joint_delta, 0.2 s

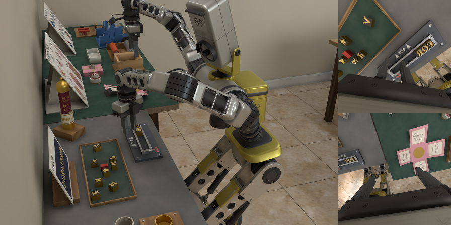R joints 166 60 -129 99 -52 115 -145, 319 -340 266, 0 0 -100, 0 -100 0, 110. L joints 126 16 -114 95 -56 77 11, 415 33 88, 0 0 -100, -83 -56 0, 30. Torso joints 233. Base. Camera 590 1306 823, -22 -86 -46, -97 26 -2

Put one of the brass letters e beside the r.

R500500500501500500500500 L515533449475512499633500 B500500500
